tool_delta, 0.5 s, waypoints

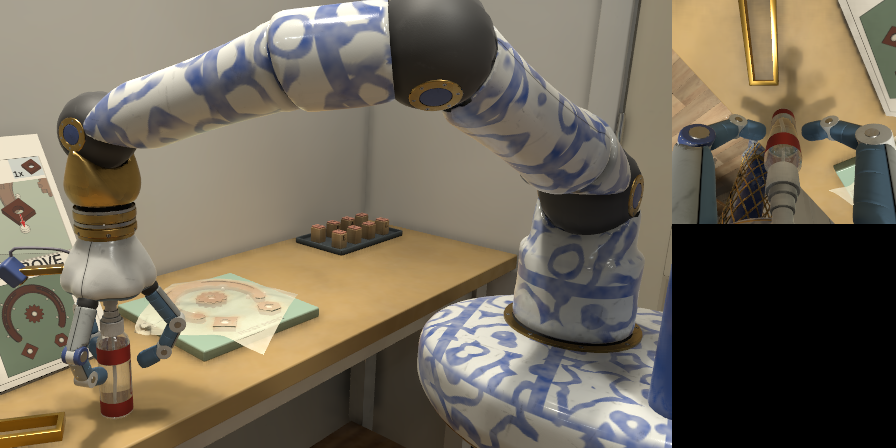R -223 332 616, 0 100 0, 24 0 97, 43, tips 0 -30 133, 25 15 132, -26 15 133. Base. Camera 383, 1 26 97, 100 -3 0

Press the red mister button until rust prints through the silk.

R500500511500500500499t500500500i500499500m500500500 B500500500
